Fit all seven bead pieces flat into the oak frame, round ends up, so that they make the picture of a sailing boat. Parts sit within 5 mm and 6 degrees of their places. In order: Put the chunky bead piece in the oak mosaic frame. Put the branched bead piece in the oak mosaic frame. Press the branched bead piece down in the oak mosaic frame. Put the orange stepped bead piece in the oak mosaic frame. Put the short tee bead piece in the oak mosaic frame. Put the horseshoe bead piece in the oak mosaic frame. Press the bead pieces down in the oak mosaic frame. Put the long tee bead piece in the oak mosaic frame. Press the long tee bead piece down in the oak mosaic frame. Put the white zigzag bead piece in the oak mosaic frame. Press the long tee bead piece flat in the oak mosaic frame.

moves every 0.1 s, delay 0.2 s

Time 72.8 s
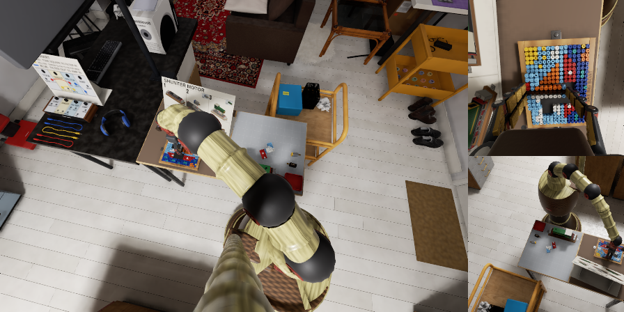C569 R427737358501600499479500402088e483598301

hold
hold
R500498499
hold
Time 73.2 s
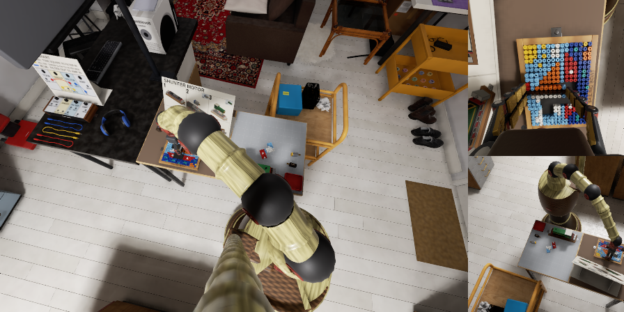C569 R427738358500600500479500402088e482599301

hold
R500498499
hold
hold
hold
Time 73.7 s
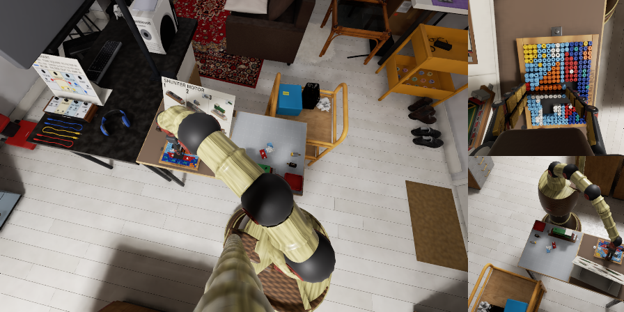C569 R426738358500600500479500402088e482599301

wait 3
R502498499
R502499500500499500500
R502500500
R501501499
R500501499
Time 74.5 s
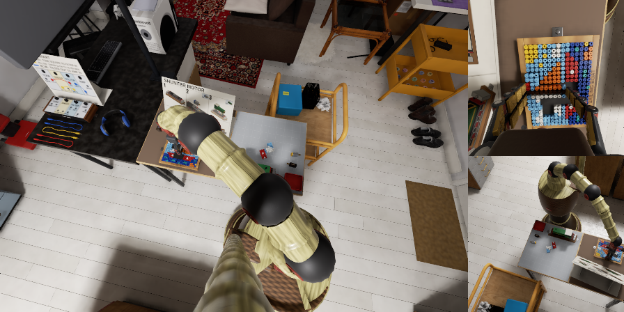C569 R427738359500600500480500402088e482599301

R500501498
R501500497
hold
R501500498
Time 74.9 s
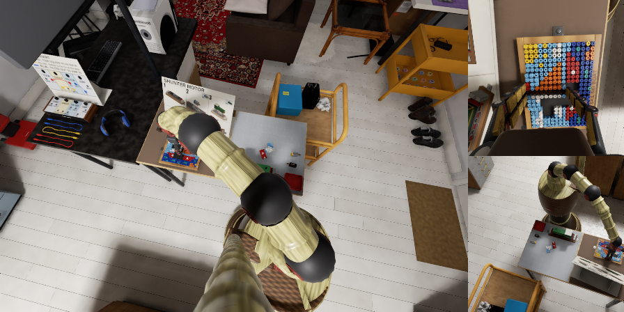C569 R427740358500600500480500402088e482600302

R501502498
R501503499
R500501500
hold
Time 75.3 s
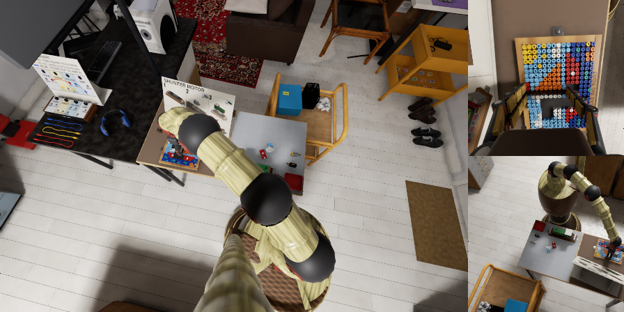C569 R427741358500600500480500402088e482601302

R501499499
hold
hold
hold
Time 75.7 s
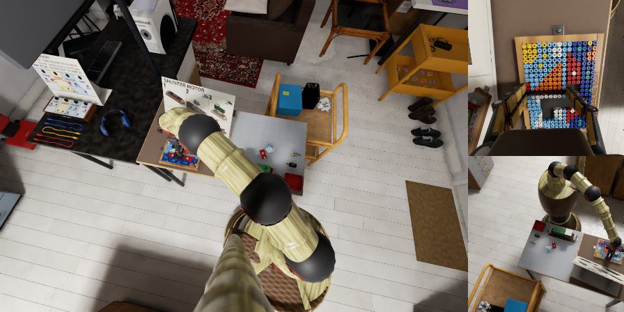C569 R427742358500600500480500402088e482602302

hold
R501498498501500500517
hold
R501498498500500500500
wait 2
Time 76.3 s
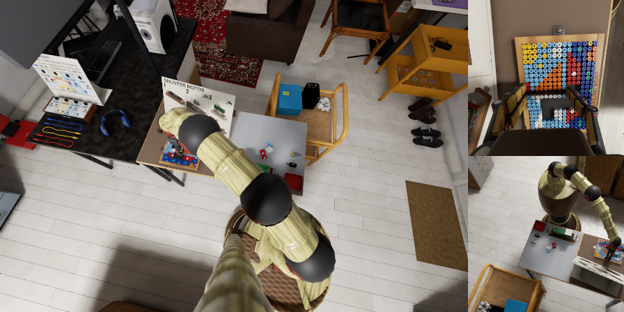C569 R427742358500600500480501402088e482601302

hold
R500497499
hold
R501497499
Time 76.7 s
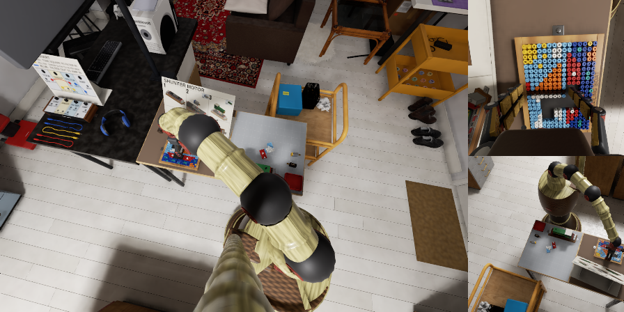C569 R427742358500600500480500402105e482601302

R506492499
R513485499
R525482499500499500500
R538484497500496500500
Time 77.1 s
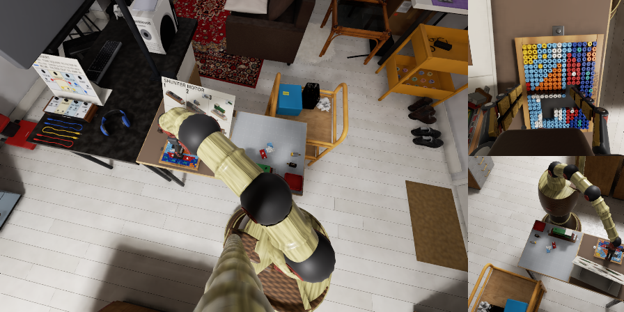C569 R428741358500600500480500402105e483601302

R548487498500486500500
R554488499500475500500
R556491498499468499500
R556493497499467499500
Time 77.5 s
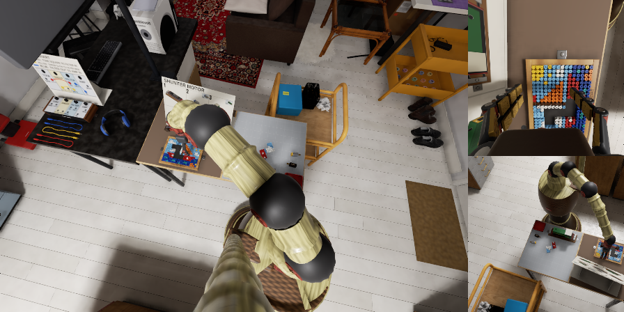C569 R441735358500600501488501401105e490590302

R556494497500467499500
R557495496500468499500
R557495496500468499500
R556495496500467500500
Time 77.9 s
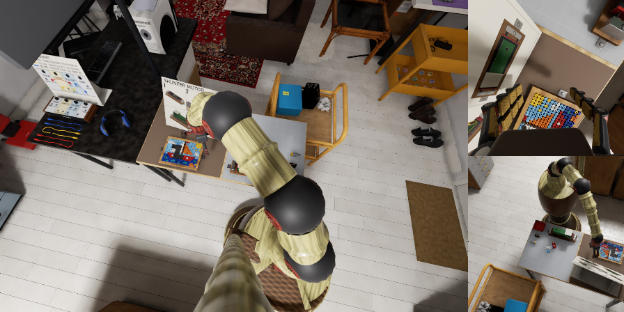C569 R463733358499600500533501406105e501581303

R556496496500467499500
R556496496500467499500
R556498495499468499500
R556498496500468499500
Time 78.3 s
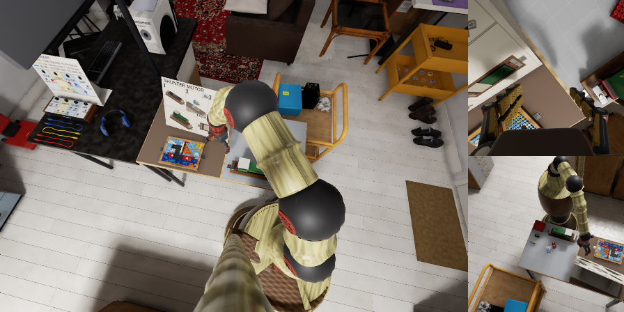C569 R486731357499600501572501430105e513575304

R557499495500467499500
R557500495500467499500
R556500497500467499500
R556501497500468499500
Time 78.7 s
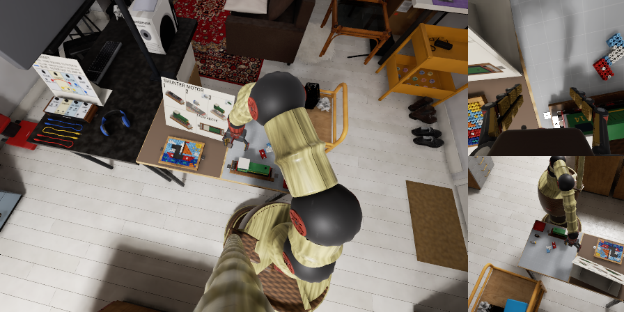C569 R508731355499600500595501469105e526571305

R556502498500470499500
R555503498500474499500
R550504499500484499500
R544505499
